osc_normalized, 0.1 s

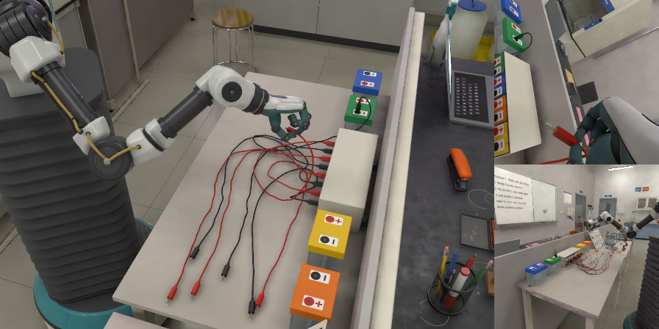R 569 -462 302, 33 -37 -87, 94 18 28, 0, tips 18 36 106, 19 53 107, 7 45 62, -10 42 56, -22 41 51. Base. Camera 169 -1260 1019, 24 70 -67, 95 -32 0

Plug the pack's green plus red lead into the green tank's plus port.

[-0.009, -0.004, 0.003, 0.000, 0.000, 0.000, 1.00, 0.000, 0.000, 0.000, 0.000, 0.000, 0.000, 0.000, 0.000, 0.000, 0.000, 0.000, 0.000, 0.000, 0.000, 0.000, 0.045, 0.027, 0.015]
